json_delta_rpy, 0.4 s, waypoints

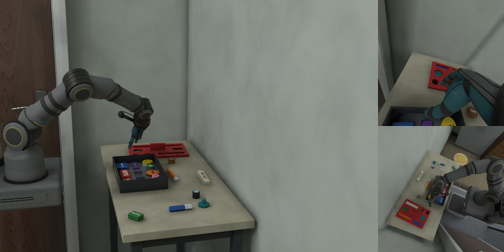R 463 222 96, -33 13 -93, 46 89 -4, 41, tips 13 2 105, 13 76 105, 5 36 61. Base. Camera 222 -1632 703, 24 93 -28, 97 -24 1

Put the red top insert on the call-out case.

{"arm": {"position": {"x": 53.9, "y": 59.2, "z": -6.4}, "rotation": {"roll": -1.1, "pitch": -3.6, "yaw": -28.7}, "thumb": {"thumb_x": 0.0, "thumb_y": -0.8, "thumb_z": 0.0}, "index": {"index_x": 0.0, "index_y": -0.2, "index_z": 0.0}, "middle": {"middle_x": 0.0, "middle_y": 0.4, "middle_z": 0.9}}}
